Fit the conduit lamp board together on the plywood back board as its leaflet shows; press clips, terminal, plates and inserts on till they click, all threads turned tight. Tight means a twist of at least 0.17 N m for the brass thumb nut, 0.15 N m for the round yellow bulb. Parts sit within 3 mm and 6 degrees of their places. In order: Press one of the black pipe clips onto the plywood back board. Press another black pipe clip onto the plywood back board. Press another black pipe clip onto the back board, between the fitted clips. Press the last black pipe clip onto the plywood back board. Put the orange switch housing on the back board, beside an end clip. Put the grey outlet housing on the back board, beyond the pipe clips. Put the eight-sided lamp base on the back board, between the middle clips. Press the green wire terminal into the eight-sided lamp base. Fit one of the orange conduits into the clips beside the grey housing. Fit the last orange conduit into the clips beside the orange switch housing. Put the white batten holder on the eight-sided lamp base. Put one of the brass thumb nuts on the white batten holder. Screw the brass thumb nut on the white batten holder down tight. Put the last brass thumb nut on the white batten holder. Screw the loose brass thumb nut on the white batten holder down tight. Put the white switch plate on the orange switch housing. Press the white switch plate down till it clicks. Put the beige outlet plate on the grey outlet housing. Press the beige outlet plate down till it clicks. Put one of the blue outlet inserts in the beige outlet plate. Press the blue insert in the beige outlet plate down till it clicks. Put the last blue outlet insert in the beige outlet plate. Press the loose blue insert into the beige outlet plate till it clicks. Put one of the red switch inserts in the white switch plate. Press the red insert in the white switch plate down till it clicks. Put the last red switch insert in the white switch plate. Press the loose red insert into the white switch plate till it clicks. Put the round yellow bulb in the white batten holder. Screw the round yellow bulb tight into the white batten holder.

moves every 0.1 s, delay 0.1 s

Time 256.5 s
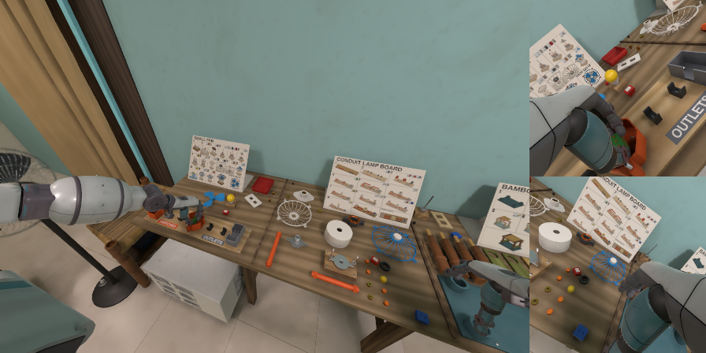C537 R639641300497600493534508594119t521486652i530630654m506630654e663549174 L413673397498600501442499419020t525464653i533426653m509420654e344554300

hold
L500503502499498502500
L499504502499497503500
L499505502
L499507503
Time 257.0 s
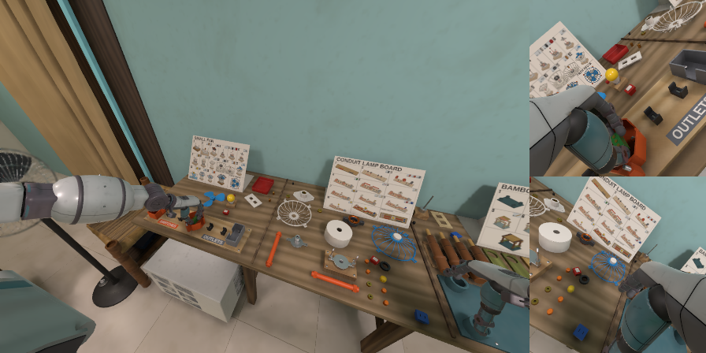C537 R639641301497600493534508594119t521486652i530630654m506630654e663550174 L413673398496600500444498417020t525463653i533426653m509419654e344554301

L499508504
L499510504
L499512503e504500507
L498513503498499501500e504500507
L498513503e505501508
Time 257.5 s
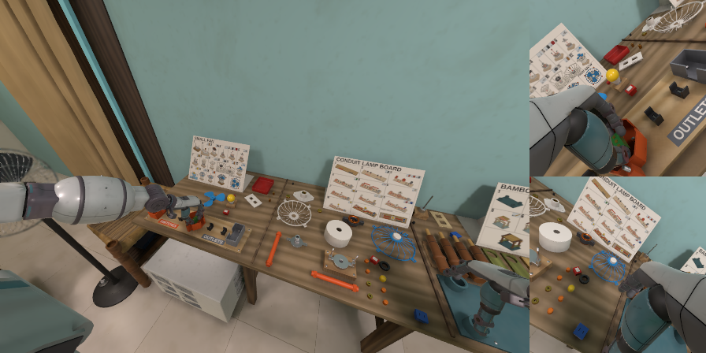C537 R639641301497600493534508594119t521486652i530630654m506630654e663550175 L413674399496600502444500417020t526464653i533426653m509420654e344554303

hold
hold
hold
L498509502
L499505502
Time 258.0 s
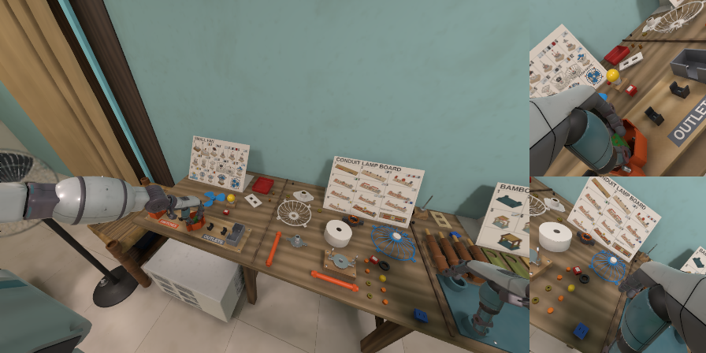C537 R639641301497600493534508594119t521486652i530630654m506630654e663550175 L413674399496600503444500417020t526464653i533426653m509421653e344554303

L499502501
L499500500
hold
L500501501
hold
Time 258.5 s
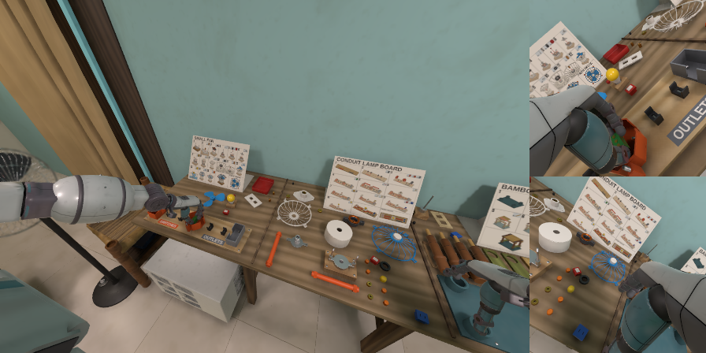C537 R639641301497600493534508594119t521486652i530630654m506630654e663550174 L413673398495600501444498417020t525463653i533426653m509419654e344554301

hold
L499503501499498501500
L498504500
L498506501499498501500
L498508502
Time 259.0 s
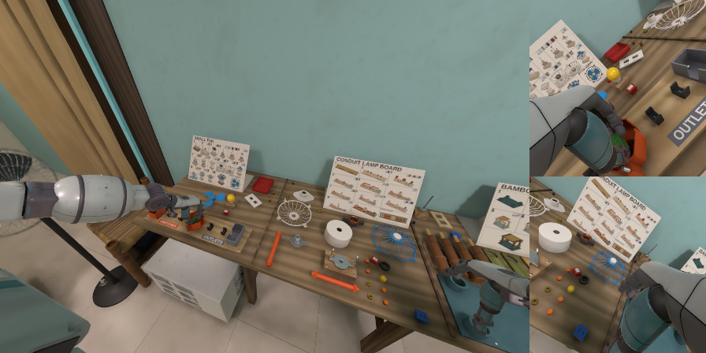C537 R639641301497600493534508594119t521486652i530630654m506630654e663550174 L413674398495600500446497416020t525463653i533426653m509419654e344554302

L498509502
L498510503
L498512502
L498513502
L498513502
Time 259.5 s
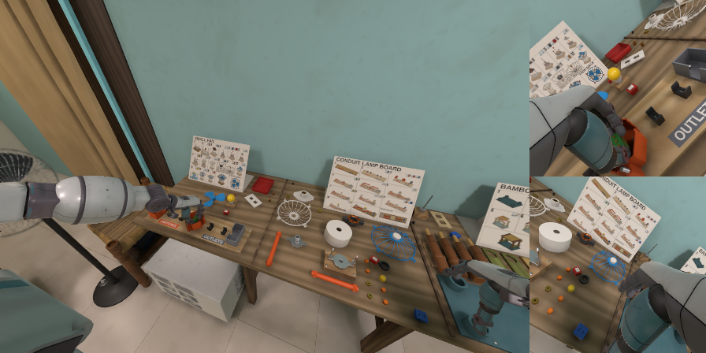C537 R639641301497600493534508594119t521486652i530630654m506630654e663550175 L413674399495600502446499416020t525464653i533426653m509420654e344554303

hold
L498513502
hold
hold
L498509502
L498505502
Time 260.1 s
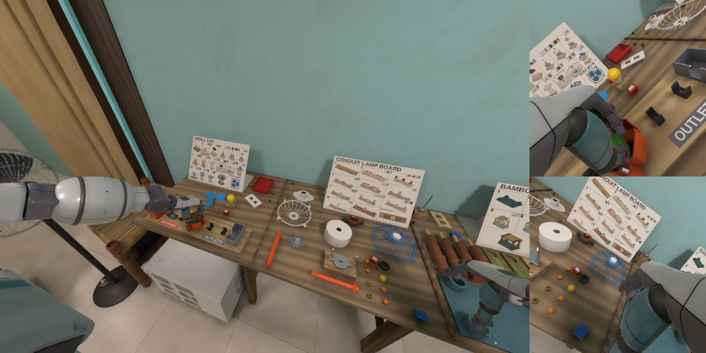C537 R639641301497600493534508594119t521486652i530630654m506630654e663550175 L413674399495600503446500416020t525464653i533426653m509420653e344554302

L498503501
L499500500
hold
hold
hold
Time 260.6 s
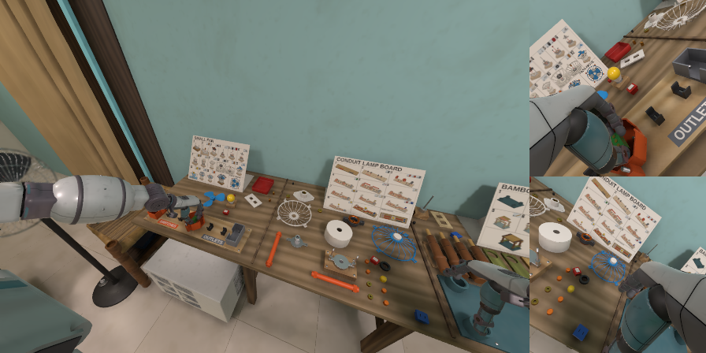C537 R639641301497600493534508594119t521486652i530630654m506630654e663550174 L413673398494600500446497416020t525463653i533426653m509419654e344554301

hold
L499503499
L498504498
hold
L498505499
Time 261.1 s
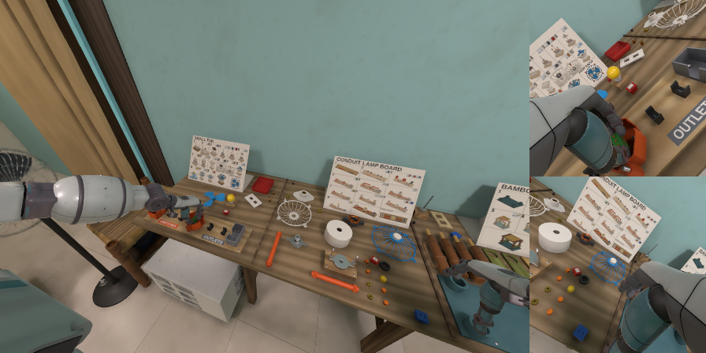C537 R639641301497600493534508594119t521486652i530630654m506630654e663550174 L412674397494600500446497416020t525463653i533425653m509418654e344554301

L499506501
L499507502
L498508503
L498510503
L498511502
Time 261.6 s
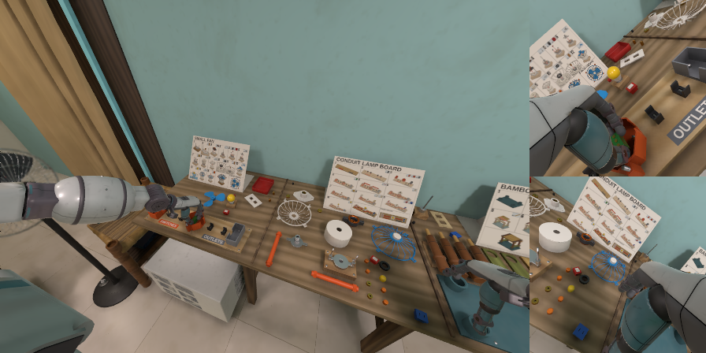C537 R639641301497600493534508594119t521486652i530630654m506630654e663550175 L412674398495600501446498416020t525463653i533425653m509419654e344554302

L498513502
hold
hold
L498509502
L498505501
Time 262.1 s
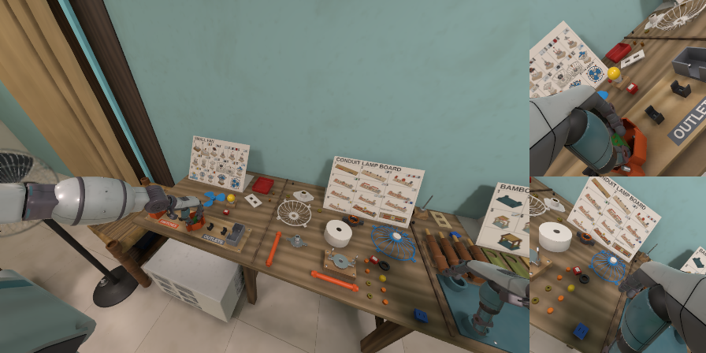C537 R639641301497600493534508594119t521486652i530630654m506630654e663550175 L412674399495600503446499416020t525463653i533426653m509420654e344554302

L498502500
L499500500
L499500500
hold
hold
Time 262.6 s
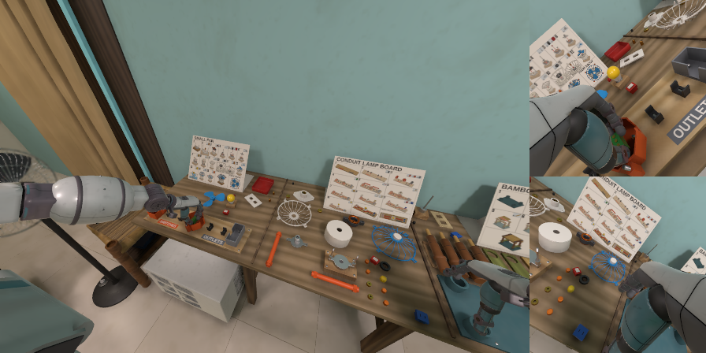C537 R639641301497600493534508594119t521486652i530630654m506630654e663550174 L412674397494600500446497416020t525463653i533425653m509418654e344554301

hold
L500502500
L501504500
L501505501
L500506502
L500508503
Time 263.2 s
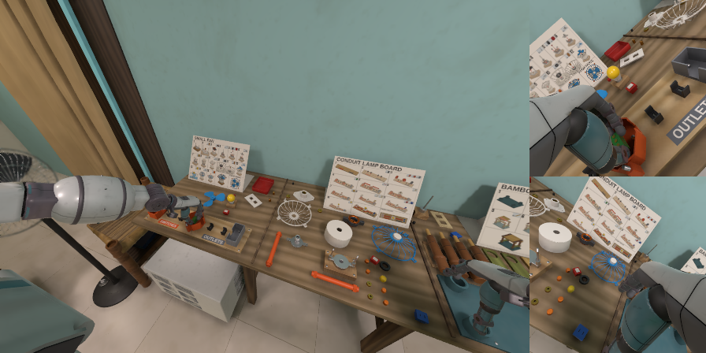C537 R639641301497600493534508594119t521486652i530630654m506630654e663550174 L413674398494600500446497416020t525463653i533425653m509419654e344554301

L500509503
L499511502
L499512502
L499512502
hold
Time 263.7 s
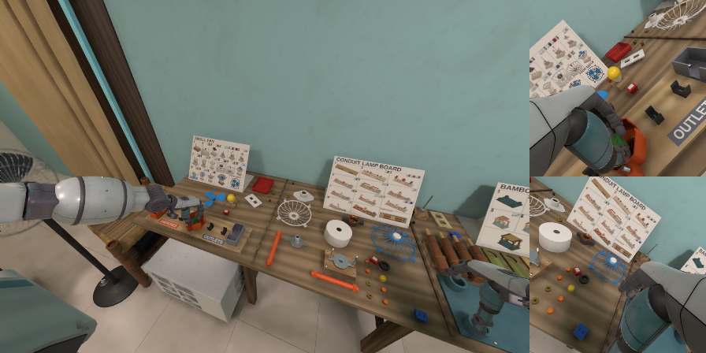C537 R639641301497600493534508594119t521486652i530630654m506630654e663550175 L413674399495600502446499416020t526463653i533426653m509420654e344554302

hold
L499508502
L499504501
L500501501
L500499500
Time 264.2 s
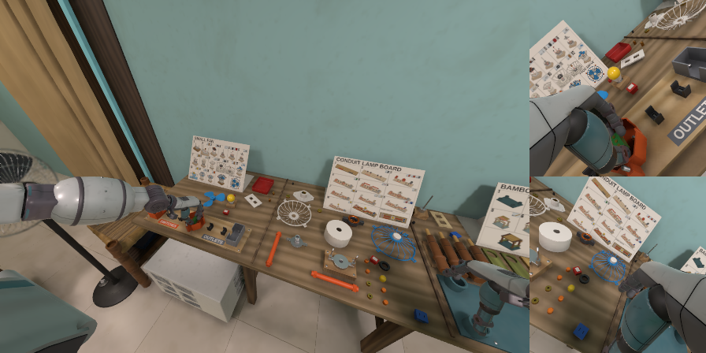C537 R639641301497600493534508594119t521486652i530630654m506630654e663550175 L412674398495600502446499416020t526463653i533426653m509420654e344554301

hold
L501500500
hold
hold
L500490500
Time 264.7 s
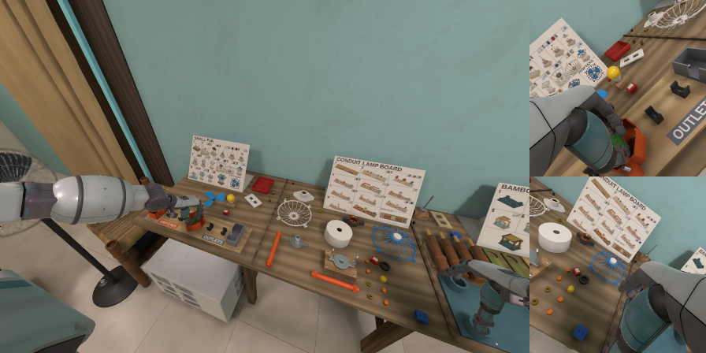C537 R639641301497600493534508594119t521486652i530630654m506630654e663550174 L413673397494600500446497416020t525463653i533425653m509418654e344554301

L500478500
L501470500500499500500
L505469500499498500500
L521474505499497500500
L537483510500496500500
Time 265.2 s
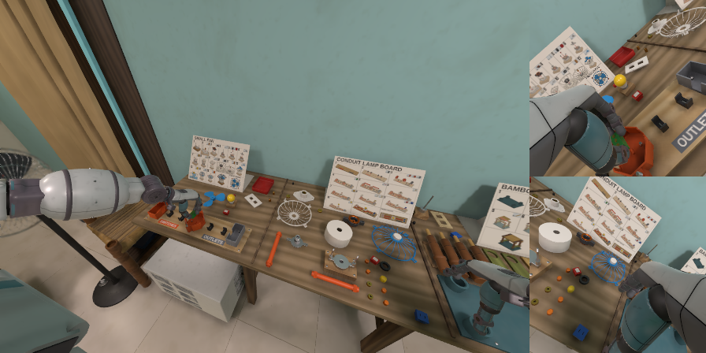C537 R639641301497600493534508594119t521486652i530630654m506630654e663550174 L414662397494600499448496415020t525462653i533425653m509418654e341552296

L547493513500496500500t500484495i499505498m499509496e517501530
L549499514499496500500e521501535
L551499514500496500500e524503537
L550500512500496500500e526505536
L550499512500496500500e527505534
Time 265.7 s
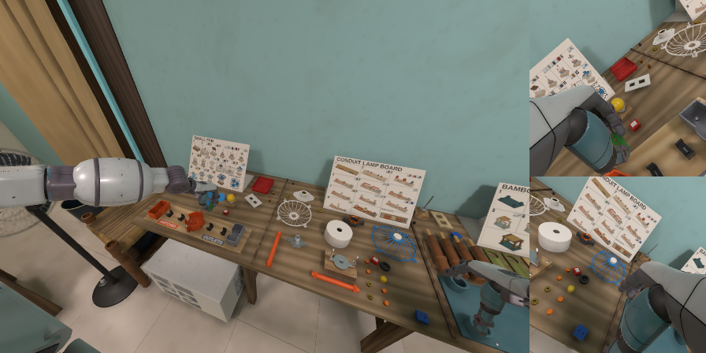C537 R639641300497600492534508594119t521486652i530630654m506630654e663549173 L440657404494600498455496411019t525462652i533426653m508417654e353553315

L550500512500496500500e530506534
L549506512500496500500e533508534
L547511513501496500500e534510533
L542520511501496500500e534514529
L534532508500496500500e533519525
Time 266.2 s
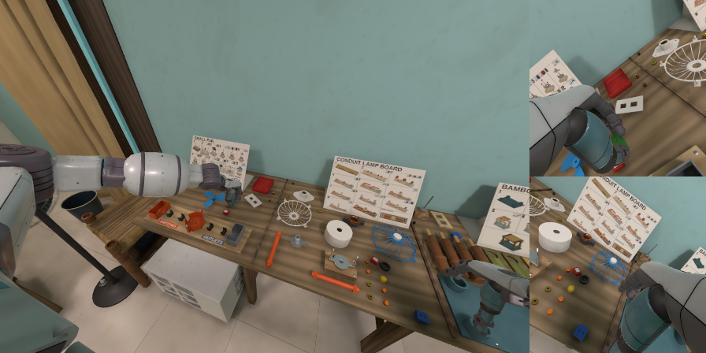C537 R639641300497600493534508594119t521486652i530630654m506630654e663550174 L464658410495600498462496408019t525461652i533426653m508417654e368556330

L521537506501496500500e526520517
L509539502501496500500e518521510
L502530500e510516504
L499521500
L500516499
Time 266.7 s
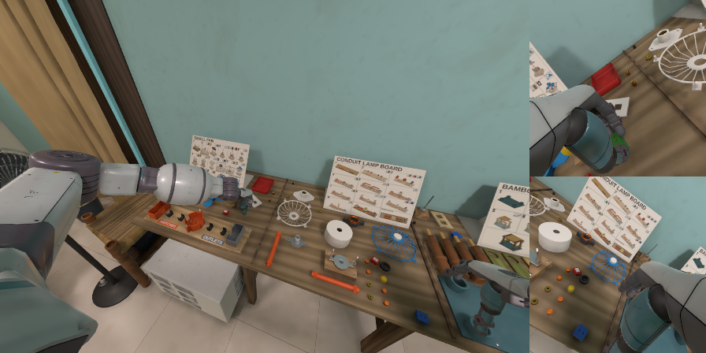C537 R639641300497600493534508594119t521486652i530630654m506630654e663549174 L475677413495600497468496405019t525461652i533426653m508417654e381566339

L499515499
L499509500
hold
hold
hold
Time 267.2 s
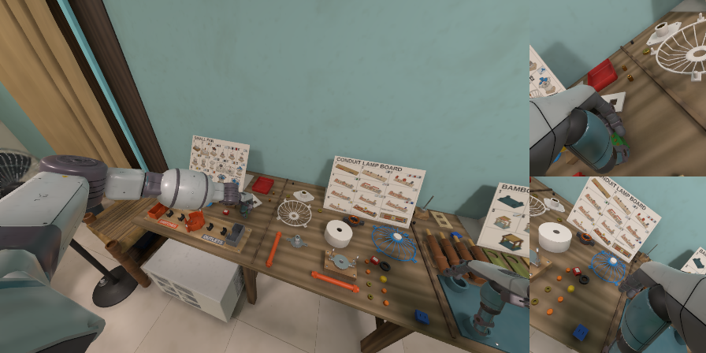C537 R639641300497600493534508594119t521486652i530630654m506630654e663550174 L475682413495600498468496405019t525462652i533426653m508418654e382569339

Lt499493498i500502499m500505498
Lt500501500i500501500m500501500
Li500499500m500499500
hold
L500501500t500500499i500498500m500499500
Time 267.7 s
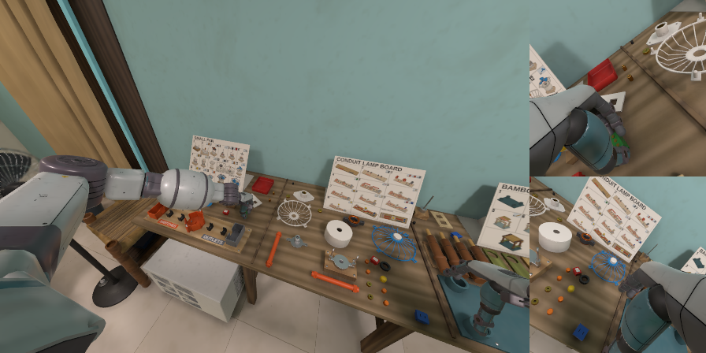C537 R639641300497600493534508594119t521486652i530630654m506630654e663550174 L475682413495600498468496405022t525464653i533425653m508416654e382569339

Lt500501500i500498500m500499500
Lt500505500i500493501m500495500
Lt498511500i500488501m501490500
Lt497509500i500489501m501492500
Lt497505501i501492501m501497501
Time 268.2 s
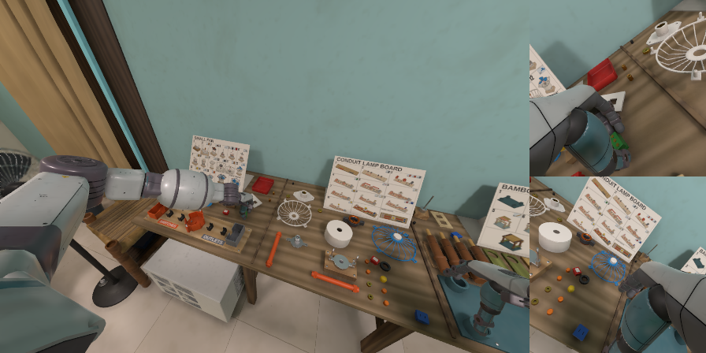C537 R639641300497600493534508594119t521486652i530630654m506630654e663550174 L475682413495600498468496405038t524471652i533416654m508409654e382569339

Lm500502501
Lm500503500
L500494500t499500500
L500483500
L500479500500504500500
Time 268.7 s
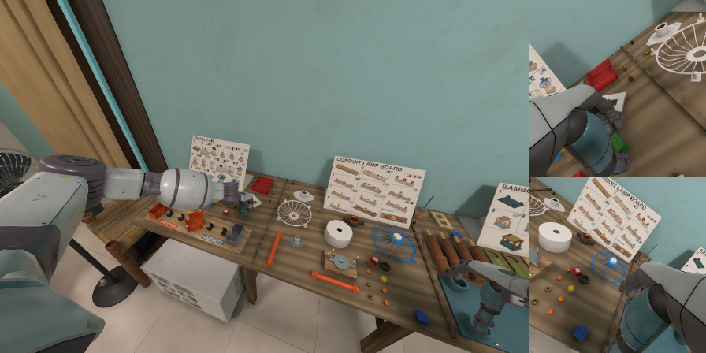C537 R639641300497600493534508594119t521486652i530630654m506630654e663550174 L475680413495600498468496405043t522474653i534410654m509410654e381569339

L500486500499511500500
L500493500499517499500e496486500
L500495502500519499500
L499494502499519499500
L498495501499519499500
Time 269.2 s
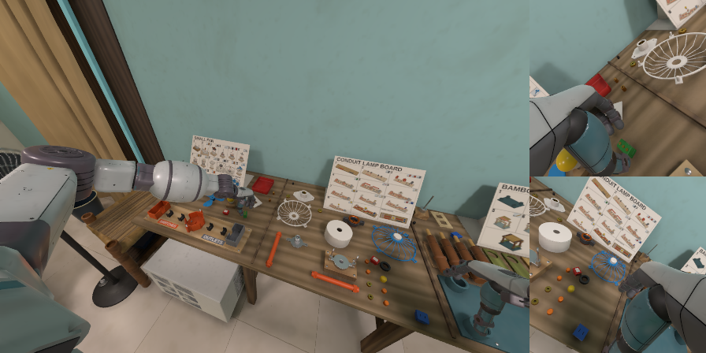C537 R639641300497600493534508594119t521486652i530630654m506630654e663550174 L475674413495600499442496419043t521474653i534410654m509410654e379560338

L499494503499518498500
L499496503499518498500
L499496504499517499500
L498497505500516499500
L499496505500516499500e497513497
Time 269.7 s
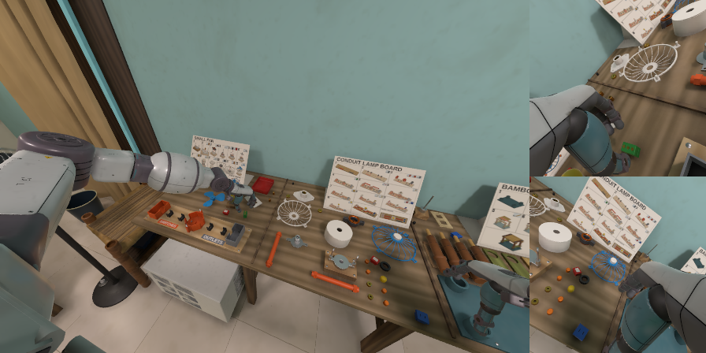C537 R639641300497600493534508594119t521486652i530630654m506630654e663550174 L474671415497600499418497442043t521474653i534410654m509410654e380555340

L498497504499518499500e496521495
L497497503499519499500
L498496505500519499500
L498498505500519500500
L499499505500519500500
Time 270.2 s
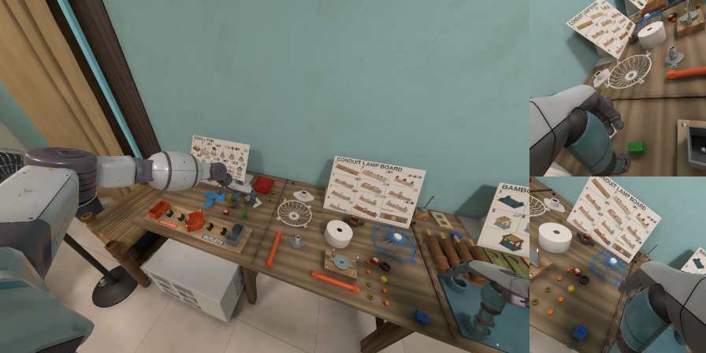C537 R639641300497600493534508594119t521486652i530630654m506630654e663549174 L473669417498600500404498471043t521474653i534410654m509410654e380563339

L499498505500519499500
L498500504500518499500
L498503503500517500500
L500507502500513500500e515506508
L500510501500508500500
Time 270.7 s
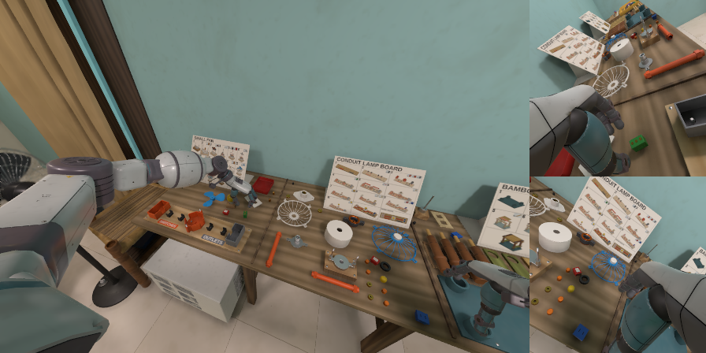C537 R639641300497600493534508594119t521486652i530630654m506630654e663549174 L473670419500600500400500506043t521474653i534410654m509410654e387571342

L500507500
L500503500
hold
hold
L500506493500499500500t500498500i500501500m500501500
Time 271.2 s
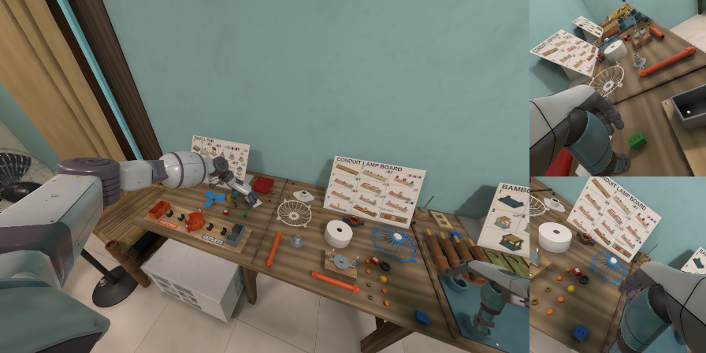C537 R639641300497600493534508594119t521486652i530630654m506630654e663549174 L473672419500600500400500509043t521474653i534410654m509410654e388572342

L501512487500498500500t500495500i500505500m500505500
L501515485500497500500
L501514489500497500500t500496500i500504500m500505500
L501514493t500493498i499503499m500503499
L501513497t500499500i500501500m500501500
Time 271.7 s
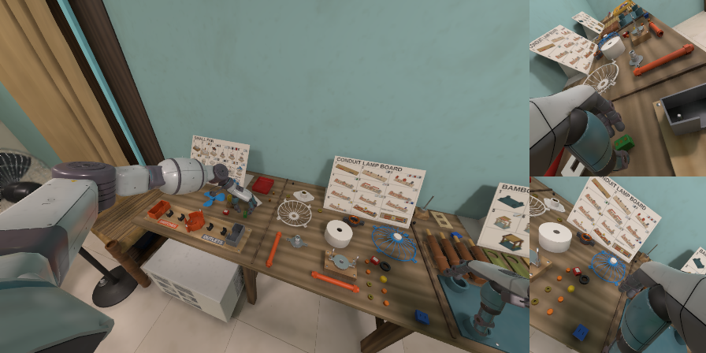C537 R639641300497600493534508594119t521486652i530630654m506630654e663549174 L473678414500600500400500505033t521469653i534415654m509415654e386573340

L501508500t500496499i500502500m500502500
Lt501490498i500505499m500505499
Lt500502500i500499500m500499500
Lt500505501
Lm500497501
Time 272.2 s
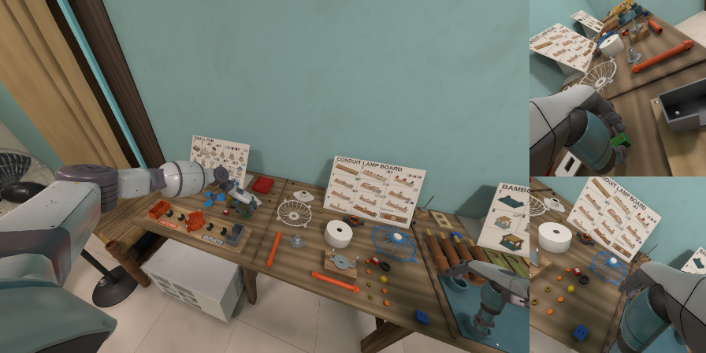C537 R639641300497600493534508594119t521486652i530630654m506630654e663549174 L474681413500600500400500505028t522465652i534417654m509416654e386576340

hold
Lt500498500i500502500m500503500
Lt500495500i500504500m500505500
hold
Li500504500m500504500
Lt500497500i500504500m500505500
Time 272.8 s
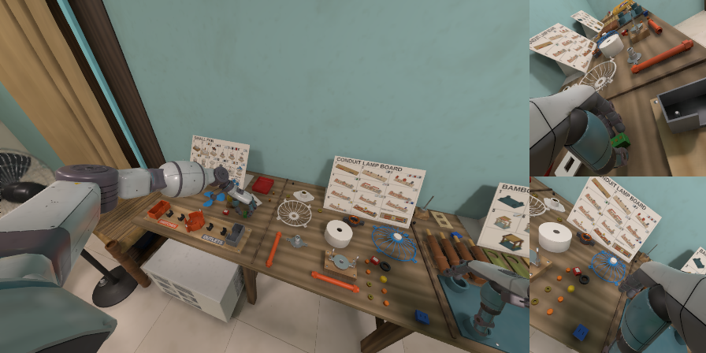C537 R639641300497600493534508594119t521486652i530630654m506630654e663549174 L474681413500600500400500505024t522464653i534419654m509420654e386576340

Li500504500
Lt500497500i500504500m500505500
Lt500497500i500504500m500505500
Lt499501500i500504500m500505500
Lt500494498i499502499m500502498
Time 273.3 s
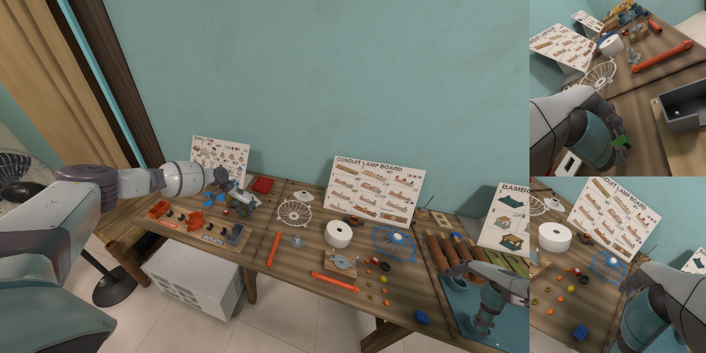C537 R639641300497600493534508594119t521486652i530630654m506630654e663549174 L474681413500600500400500505016t522461653i534424655m509426655e386576340

Lt501487496i499504498m500504497
Lt502480494i499506498m500506497
L500494500i499507498m499507497
L500485500i499508498m499508497e496489500
L500477500t501484495m499509496
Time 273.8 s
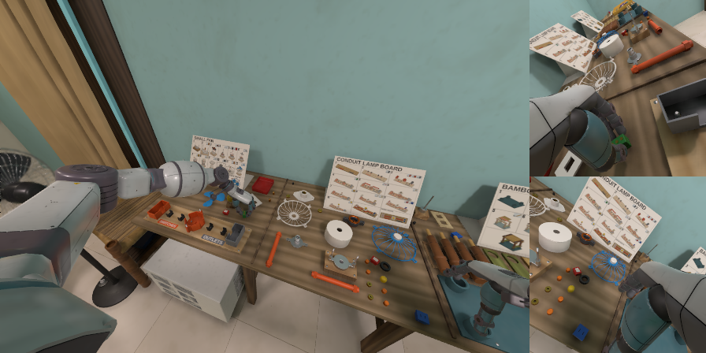C537 R639641300497600493534508594119t521486652i530630654m506630654e663549174 L473679413500600500400500505013t522459652i534425654m509426654e385573340

L500475500
L500483499
L500491500
hold
hold
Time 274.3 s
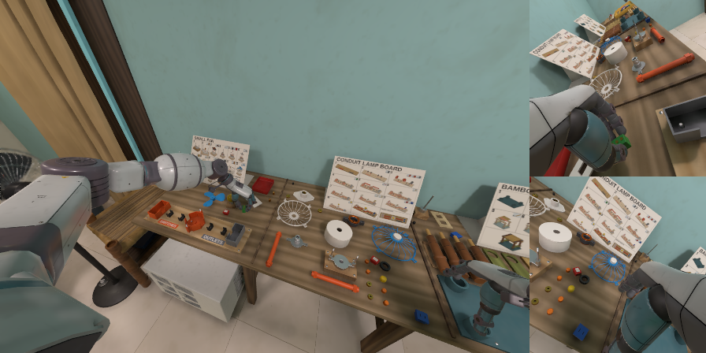C537 R639641300497600493534508594119t521486652i530630654m506630654e663550174 L474670413500600500400500505013t522459652i534425655m509426654e383570340

hold
hold
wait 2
L501500500
hold
L500499500
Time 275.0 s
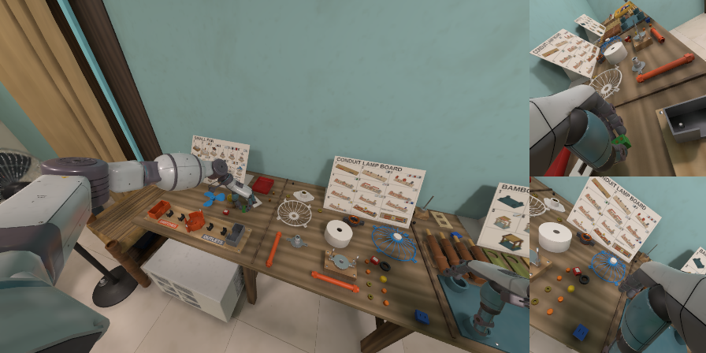C537 R639641300497600493534508594119t521486652i530630654m506630654e663550174 L474671413500600500400500505013t522459652i534425655m509426654e383570340

hold
L499498500
L499488500500502500500
L495476499500503500500
L483469496500505500500e485483493
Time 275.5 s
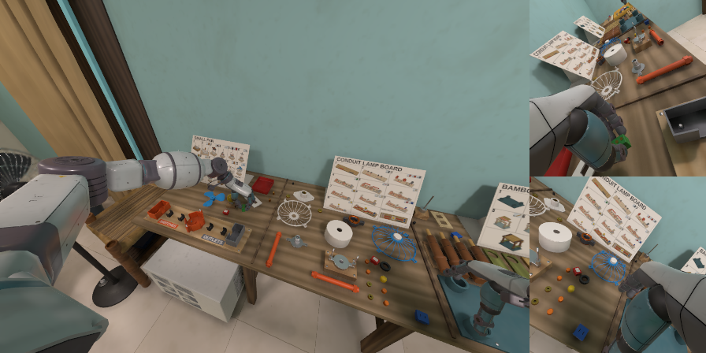C537 R639641300497600493534508594119t521486652i530630654m506630654e663550174 L473665413500600500400500508013t522459652i534425655m509426654e381568339

L470470492499506500500e479483488
L459480489499507500500e475489483
L451493487499507500500e474494480
L448499487499507500500e476496480
L449500488499507500500e478496480
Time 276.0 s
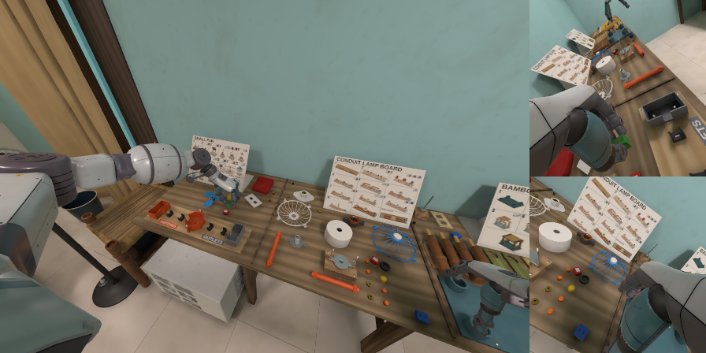C537 R639641300497600493534508594119t521486652i530630654m506630654e663550174 L451656407500600500402500520013t522459652i534425655m509426654e368562330

L449501487499507500500e479496480
L448502486499506500500e480496481
L448500487499506500500e482496482
L449502487499507500500e485497484
L455513488499507500500e491501489
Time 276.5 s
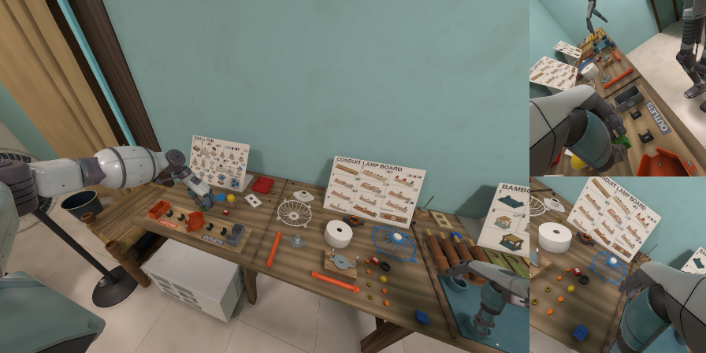C537 R639641300497600493534508594119t521486652i530630654m506630654e663549174 L423656400502600500405502532013t522459652i534425655m509426654e357560319

L463524491499506500500
L478529495500505501500
L492529498500503501500
L499524500
L500518500
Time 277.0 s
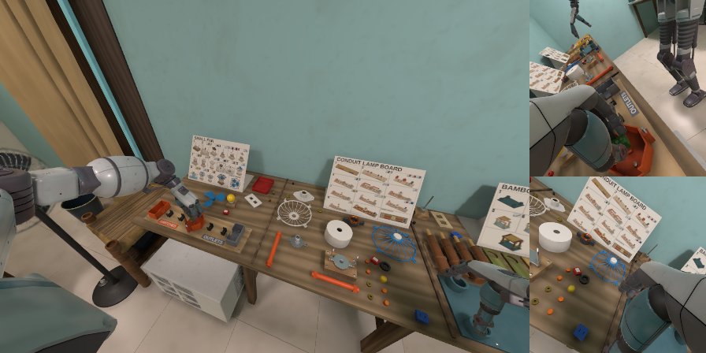C537 R639641300497600493534508594119t521486652i530630654m506630654e663550174 L412670397502600499408502539013t522459652i534425655m509426654e359565319

L500510500i498509497
hold
hold
hold
L499501500500502500500
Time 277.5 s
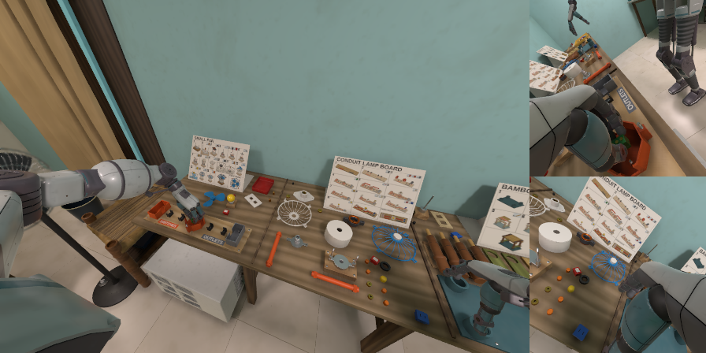C537 R639641300497600493534508594119t521486652i530630654m506630654e663550174 L412673398502600500408502539013t522459652i533425654m509426654e359566320

L497502500
L498503500500501500500
L499503500
L501503500
L502503500
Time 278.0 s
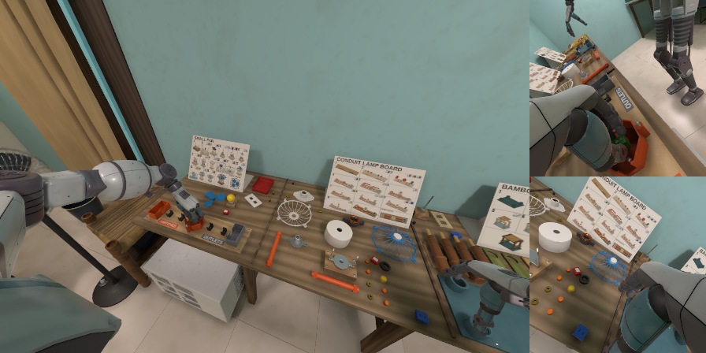C537 R639641300497600493534508594119t521486652i530630654m506630654e663550174 L412674398502600500409502541013t522459652i533425654m509426654e360567321

L503503500
L502503501
L501504501
L500505500
L500505500500500500500
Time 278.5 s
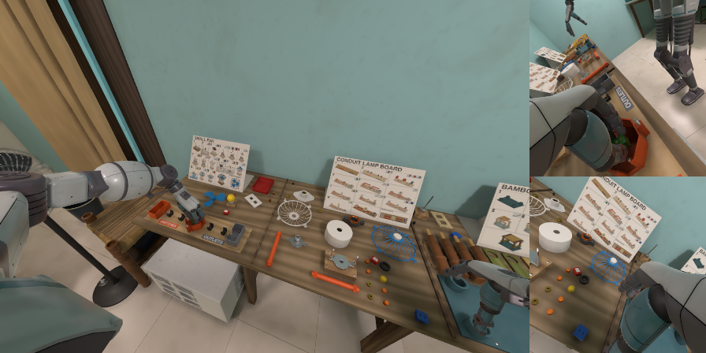C537 R639641301497600493534508594119t521486652i530630654m506630654e663550174 L412675398502600500409502541012t522459652i533425654m509427654e361567321

hold
hold
Lm500507497
L500504500
L501501500
L500497500e499495501
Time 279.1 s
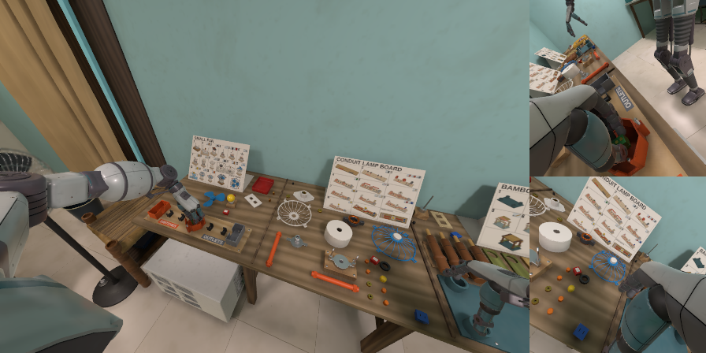C537 R639641300497600493534508594119t521486652i530630654m506630654e663550174 L412675398502600500409502541012t522459653i533426654m509427654e360567321

L499494500
L498493500
L498495499
hold
L500500500
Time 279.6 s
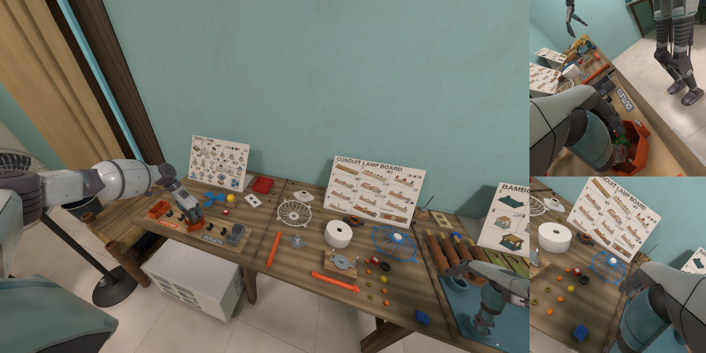C537 R639641300497600493534508594119t521486652i530630654m506630654e663549174 L412673397502600500409502541013t522459653i533426654m509427654e359565320

hold
hold
hold
L501502500
L502503500501500501500
